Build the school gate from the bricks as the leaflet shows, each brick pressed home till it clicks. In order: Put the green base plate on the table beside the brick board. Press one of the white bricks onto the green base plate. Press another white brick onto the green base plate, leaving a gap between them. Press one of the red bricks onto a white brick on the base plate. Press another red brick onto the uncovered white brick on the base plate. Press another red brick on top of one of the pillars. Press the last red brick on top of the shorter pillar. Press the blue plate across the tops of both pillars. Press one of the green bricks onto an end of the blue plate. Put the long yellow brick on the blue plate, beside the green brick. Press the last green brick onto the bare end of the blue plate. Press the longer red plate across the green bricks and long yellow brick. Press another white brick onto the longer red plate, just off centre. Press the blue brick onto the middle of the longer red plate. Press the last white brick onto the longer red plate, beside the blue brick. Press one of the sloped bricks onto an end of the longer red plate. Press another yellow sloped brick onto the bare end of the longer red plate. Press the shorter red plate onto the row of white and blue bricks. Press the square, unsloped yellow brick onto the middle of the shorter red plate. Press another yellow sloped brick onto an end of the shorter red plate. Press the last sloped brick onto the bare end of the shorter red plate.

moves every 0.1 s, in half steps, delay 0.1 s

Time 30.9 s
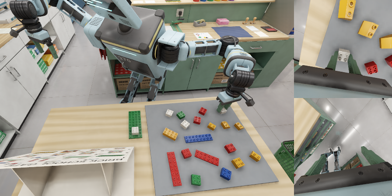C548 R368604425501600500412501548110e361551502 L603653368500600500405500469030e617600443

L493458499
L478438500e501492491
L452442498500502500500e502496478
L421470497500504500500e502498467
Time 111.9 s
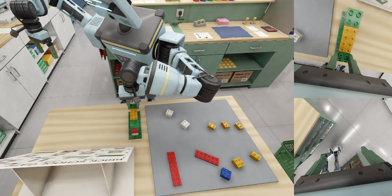C548 R368605425501600500412501548110e361551502 L485639359500600500400500491036e560599355

hold
hold
L500496500
L500484500
L501468497
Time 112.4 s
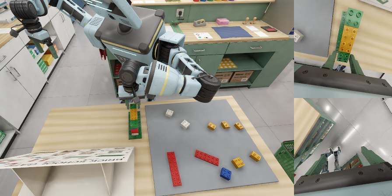C548 R368604425501600500412501548110e361551502 L485638359501600500400501491041e559598354

L512450482
L525442462e524466512
L543464437e542472518
L555492417e549492519
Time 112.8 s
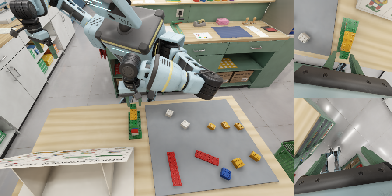C548 R368605425501600500412501548110e361551502 L489628353500600500400500491041e564593357

L562510408
L561514406498500501500
L562516408
L560520409498498501500
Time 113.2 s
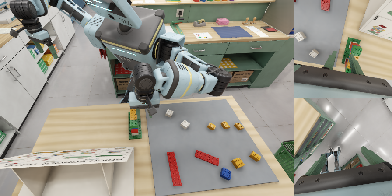C548 R368605424501600500412501548110e361551502 L503630334500600500400500491041e572596360

L558528409
L556536410
L557540412
L555540413e497506497
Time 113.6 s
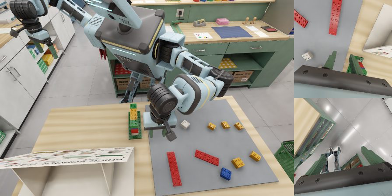C548 R368604425501600500412501548110e361551502 L516636315500600500401500490041e574599361

L552538416498500501500
L547534425
L535528447
L519516466
